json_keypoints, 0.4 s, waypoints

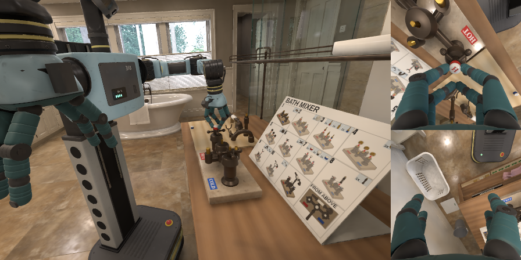R 344 -429 304, 0 0 -100, 0 100 0, 112, tips 19 -66 131, 19 66 131, -19 66 131, -19 -66 131. L 457 114 170, 4 9 -99, -94 34 -1, 16, tips 19 14 131, 19 -18 131, -19 -7 128, -19 7 128. Base. Camera 586 -578 416, -30 89 -36, 95 29 -7
{"right": {"points": [344.5, -429.5, 423.9, 344.4, -495.1, 303.8, 344.2, -363.4, 304.1], "thumb": [18.6, -65.8, 131.2], "index": [18.6, 65.7, 131.2], "middle": [-18.6, 65.7, 131.2], "ring": [-18.6, -65.7, 131.2]}, "left": {"points": [452.0, 103.0, 289.8, 440.1, 120.4, 170.3, 473.7, 108.1, 170.5], "thumb": [18.9, 14.4, 130.7], "index": [18.6, -17.7, 131.1], "middle": [-18.6, -6.8, 127.7], "ring": [-18.6, 6.6, 127.9]}, "base": [0.0, 0.0, 0.000]}

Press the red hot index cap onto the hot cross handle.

{"right": {"points": [344.8, -429.5, 423.8, 344.7, -495.2, 303.7, 344.6, -363.5, 303.9]}, "left": {"points": [452.4, 102.1, 277.9, 447.4, 117.6, 158.6, 466.6, 110.5, 158.6], "thumb": [18.9, -3.8, 122.6], "index": [18.6, 11.8, 115.9], "middle": [-18.6, 11.3, 117.9], "ring": [-18.6, -11.1, 118.0]}, "base": [-0.1, -0.1, 0.000]}
